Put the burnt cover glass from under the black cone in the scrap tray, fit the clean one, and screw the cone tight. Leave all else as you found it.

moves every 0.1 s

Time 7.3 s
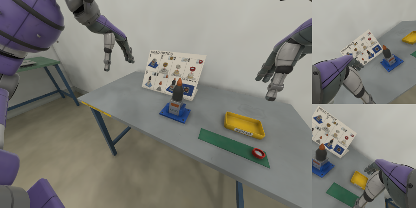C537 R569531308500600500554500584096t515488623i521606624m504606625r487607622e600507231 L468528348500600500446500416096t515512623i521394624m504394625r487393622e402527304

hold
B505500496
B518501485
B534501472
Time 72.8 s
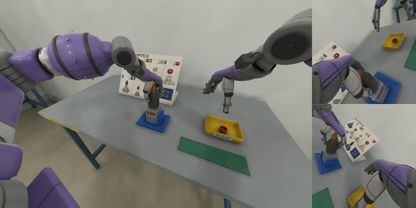C537 R553554327500600500487500599096t515488623i521606624m504607625r487607621e598517240 L498565349499600501418499443046t516484624i521423625m504423625r488429621e409524310

L500500502499548499500i499515497e504502503
L500500502499549499500
L501500502499550500500
L501500501499554500500
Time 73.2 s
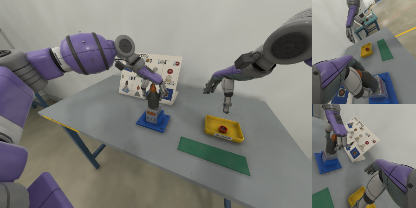C537 R553554327500600500487500599096t515488623i521606624m504607625r487607621e598517240 L498565349499600501403499524046t517484624i521423625m504423625r488429621e417525315

L501500501499556500500
L501500501498555500500
L501500501498555500500
Re500500500 L502500501499555500500e555495516
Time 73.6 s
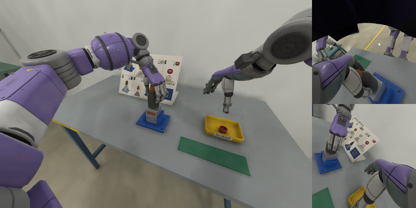C537 R553554327500600500487500599096t515488623i521606624m504607625r487607621e598517240 L498566349501600501443500582046t517483624i521422625m504423626r488429621e431526321

L502500500499555501500
L502501500500554501500e551489506
L502501500500548501500t498474494e544475501
L502500499500541501500e537464495
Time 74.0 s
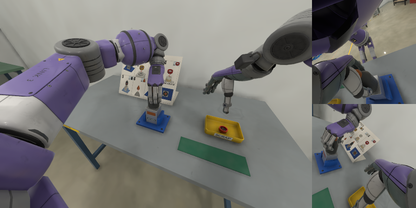C537 R553554327500600500487500599096t515488623i521606624m504607625r487607621e598517240 L498566349501600500521499598046t516483624i521422625m504423626r488429621e455516323

L501500500500534501500t498480496i500512498m500508498e531467493
L501500500500519501500t500493499i500504499m500503499
Lt501501500i500499500m500499500r500499500
L501500500500499501500t501501500i500499500m500499500r500498500
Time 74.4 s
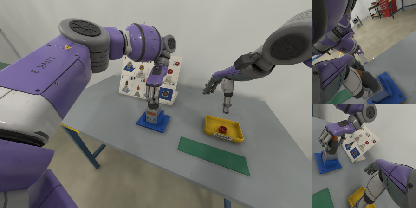C537 R553554327500600500487500599096t515488623i521606624m504607625r487607621e598517240 L498566349500600500537500593049t517485624i522420625m504421625r488428621e459512322

L501500500500494501500t500501500i500498500m500498500r500497500
L501500500500476500500t500502500i500498500m500498500r500497500
L500500500500456500500t500506500i499495500m500495500r500493500
L499500500500447500500t499508500i499491500m500493500r500487500e458508500
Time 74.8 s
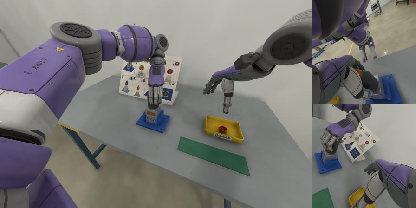C537 R553554327500600500487500599096t515488623i521606624m504607625r487607621e598517240 L498566349499600501493499600057t517489624i521416625m504417626r488422621e453513322

L499499500499445499500i499494500e449511497
L500499500499445499500t499503500i500499500
L500499500500445499500i500502500e445512489
L500499500500445499500
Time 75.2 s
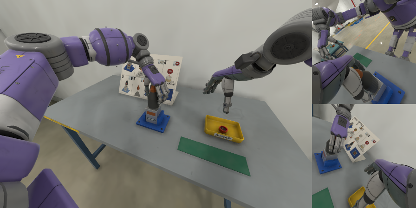C537 R553554327500600500487500599096t515488623i521606624m504607625r487607621e598517240 L498566349499600501424499565065t516493624i521413625m504413626r488413621e431517320

L499500500500445499500
L499499499500446499500
L500499499500448499500
L501499499500450498500
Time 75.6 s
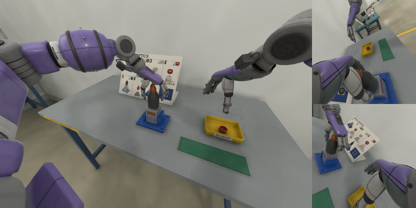C537 R553554327500600500487500599096t515488623i521606624m504607625r487607621e598517240 L498566349498600500400498491065t516493624i521413625m504413626r488413621e413519312

L501500499500453498500e482508489
L500500499500454499500e491513496
L500500500500454500500e499512502
L500500501500451500500
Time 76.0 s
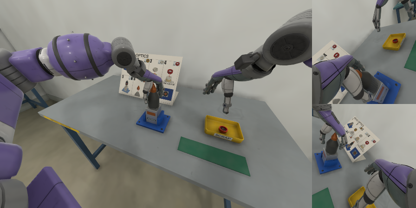C537 R553554327500600500487500599096t515488623i521606624m504607625r487607621e598517240 L498566349499600500429499430065t516493624i521413625m504413626r488413621e409524309

L500500501500449500500
L501500500501446500500
L501500500501446500500e540484519
L500500500500445501500
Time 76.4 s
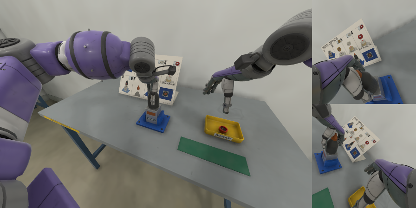C537 R553554327500600500487500599096t515488623i521606624m504607625r487607621e598517240 L498566349501600500501500400065t516493624i521413625m504413626r488413621e420519315

L500500500500445501500e550480516
L500500500500445501500
L500500500499444502500e552479508
L500501499499445501500e549475502
